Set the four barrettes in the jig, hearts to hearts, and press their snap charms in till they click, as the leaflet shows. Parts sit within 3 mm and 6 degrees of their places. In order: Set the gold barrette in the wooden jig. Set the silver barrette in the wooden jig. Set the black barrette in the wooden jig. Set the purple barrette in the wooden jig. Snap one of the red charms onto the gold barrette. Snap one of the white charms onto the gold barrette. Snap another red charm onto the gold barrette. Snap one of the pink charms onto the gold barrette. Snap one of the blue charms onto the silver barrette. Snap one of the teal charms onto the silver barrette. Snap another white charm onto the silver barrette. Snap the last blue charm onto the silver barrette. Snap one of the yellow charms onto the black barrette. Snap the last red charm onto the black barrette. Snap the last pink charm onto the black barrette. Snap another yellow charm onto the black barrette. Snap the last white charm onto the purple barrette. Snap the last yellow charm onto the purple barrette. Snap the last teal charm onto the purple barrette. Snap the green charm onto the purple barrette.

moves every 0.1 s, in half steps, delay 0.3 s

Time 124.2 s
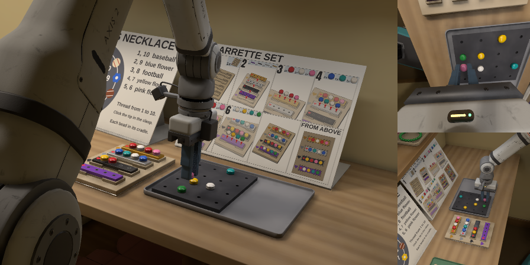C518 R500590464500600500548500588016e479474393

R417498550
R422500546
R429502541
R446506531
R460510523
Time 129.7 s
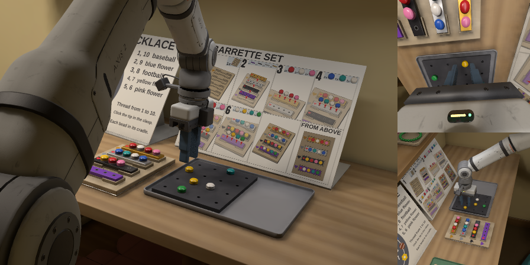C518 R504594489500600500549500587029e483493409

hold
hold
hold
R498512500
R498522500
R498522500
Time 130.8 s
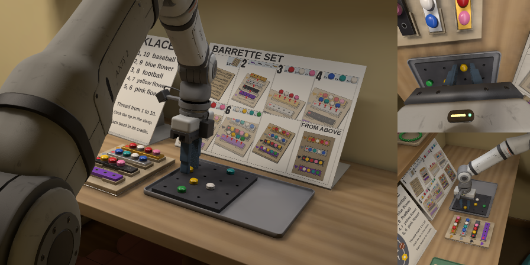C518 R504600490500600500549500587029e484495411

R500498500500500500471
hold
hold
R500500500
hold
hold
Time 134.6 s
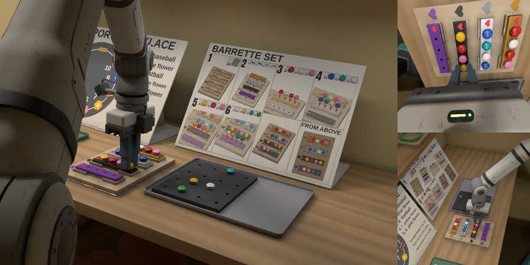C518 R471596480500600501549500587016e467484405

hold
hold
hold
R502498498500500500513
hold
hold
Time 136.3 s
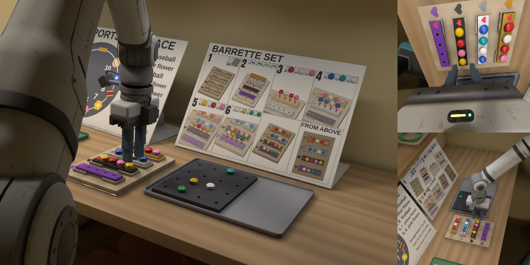C518 R476590479500600500549500587029e470481401

R606500472
R601510473
R591516475
R572522482
R550524486
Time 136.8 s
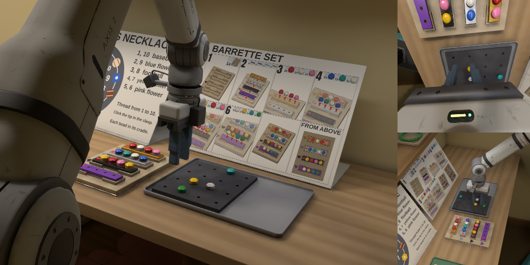C518 R503589472499600500549500587029e482479397

R527522492
R513518495
R504514499
R502508500
R500504500
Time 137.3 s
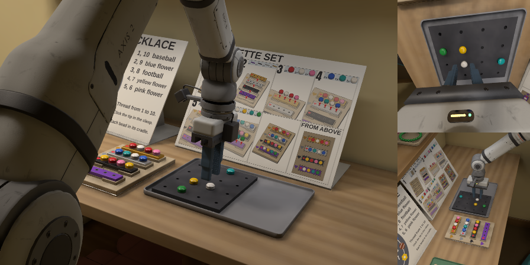C518 R515595469500600500549500587029e489482398

hold
hold
hold
R500510500
R500522500
R500522500
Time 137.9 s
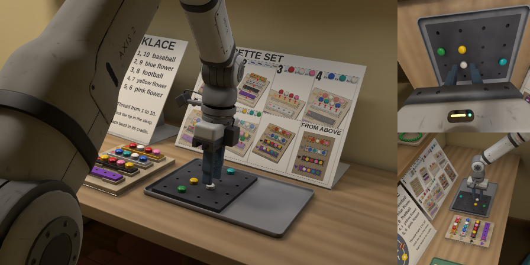C518 R515596469500600500549500587029e489482399

R498514500
hold
hold
hold
R500500498500498500471
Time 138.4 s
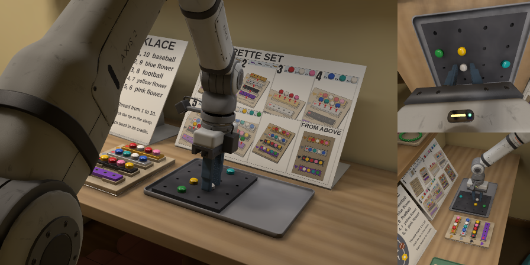C518 R515600469500600500549500587029e490484400

hold
hold
R502498500
hold
hold
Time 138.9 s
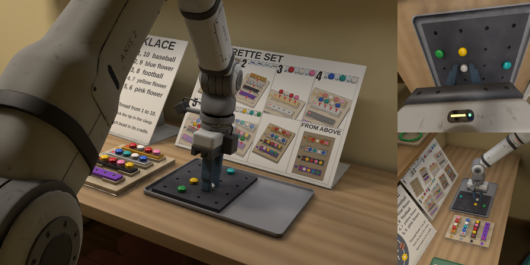C518 R515600469500600500548500588018e490484400

R500494500
R500482500
R486468503
R464454504
R436454508
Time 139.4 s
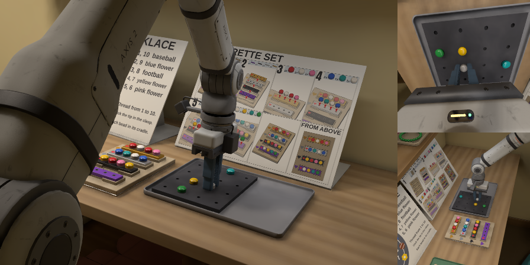C518 R515599469500600500548500588016e489483400

R414462511
R401476514
R397486515
R394490514
R394496514
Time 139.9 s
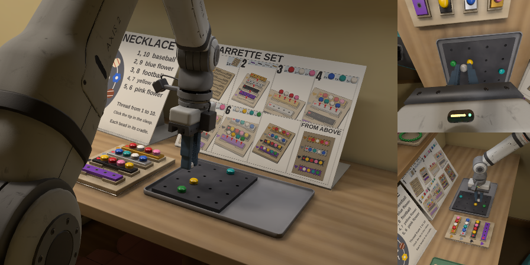C518 R498589471500600500548500588016e480478397

R394500514
R397500515
R399500515
R405500514
R420502510
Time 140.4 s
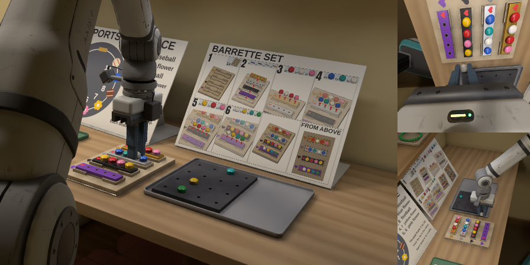C518 R470588475500600500548500588016e466477398

R440506507
R463512507
R481518504500500500500
R492516502
R498510498
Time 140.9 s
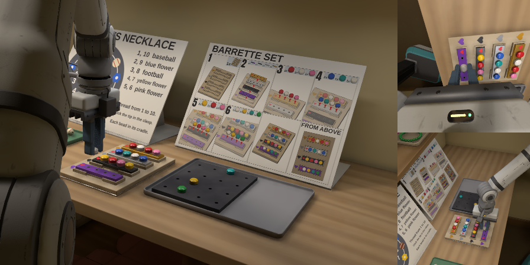C518 R450590478500600500548500588016e457479400

R500506498
hold
hold
hold
R500508500
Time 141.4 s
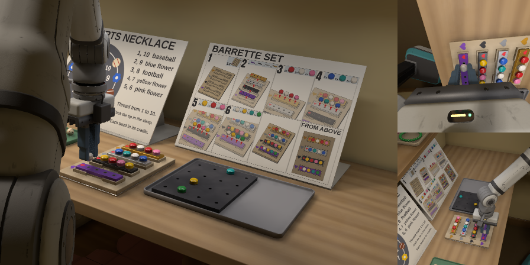C518 R450592478500600500548500588016e457481401

R500518500
R500522500
R500518500
R500516500
R500518500
R500520500
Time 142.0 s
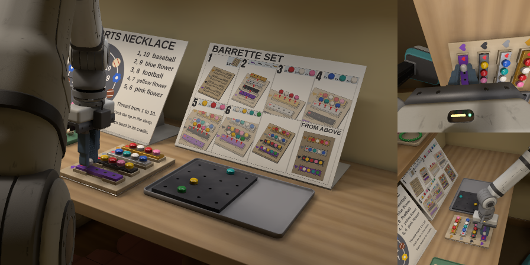C518 R450596478500600500548500588016e457482403

R500526498
hold
R500522498
R500512498
R500500498
R500498498
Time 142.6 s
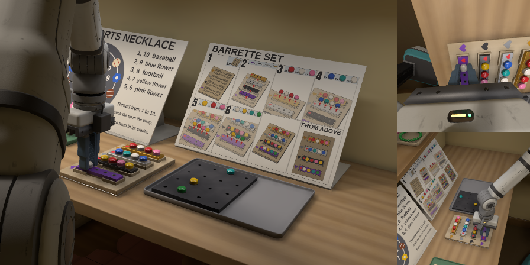C518 R450597478500600501548500588016e456483404

R500498500
hold
hold
R500498500
R500498500500500500513
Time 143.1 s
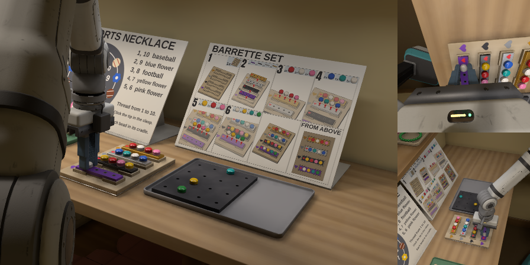C518 R450597478500600500548500588016e456483403

hold
hold
hold
R500492500
R500478500
R514468497
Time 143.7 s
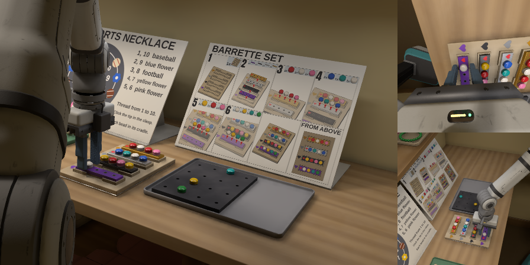C518 R450596478500600500548500588029e456483403

R538468495
R567474495
R589482494
R603488493
R609492492
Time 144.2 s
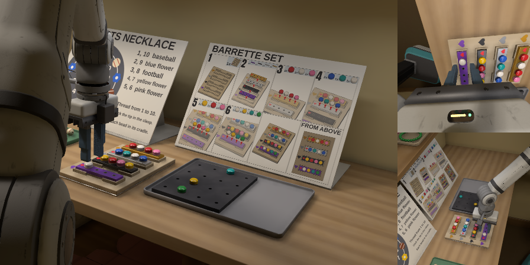C518 R455590477500600500548500588029e460479400

R611496491
R609502492
R605508492
R599514494
R585520493
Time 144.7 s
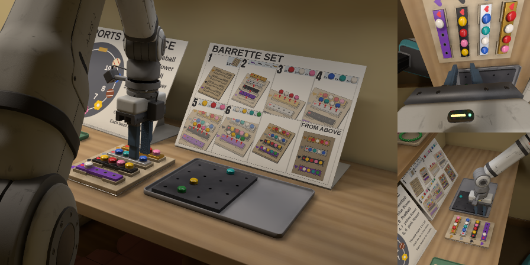C518 R483588475500600500548500588029e474478398

R562524494
R540522497
R520520499
R508516500
R502510500
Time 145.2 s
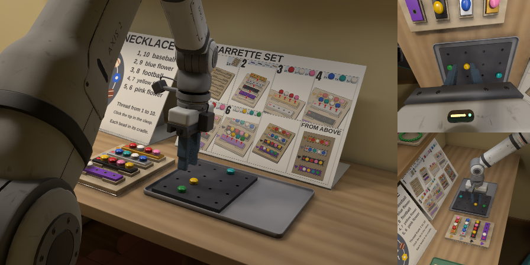C518 R505593474500600500548500588029e484482400

R500506498
hold
hold
hold
R500512500
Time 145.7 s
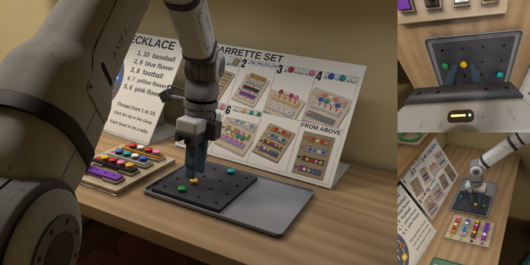C518 R507596474500600500548500588029e485483401

R500522500
R500522498
R500512498
hold
R500502500
hold
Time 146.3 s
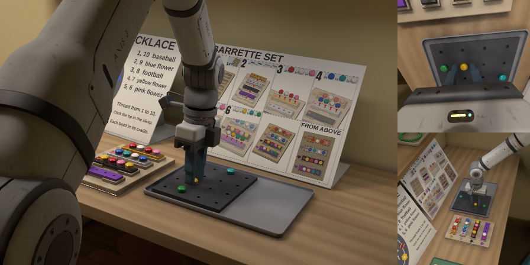C518 R506600473500600500548500588029e485485403

hold
R500500500500500500470
hold
hold
hold
hold
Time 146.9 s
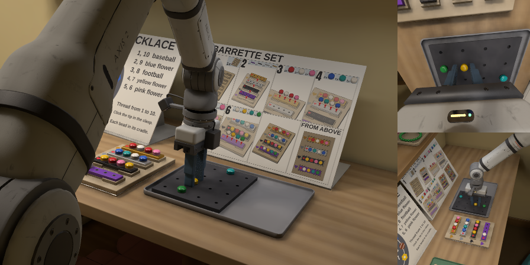C518 R506600473500600500548500588026e485485403

hold
R500496500
R500486500
R496474501
R476462501
R453454500
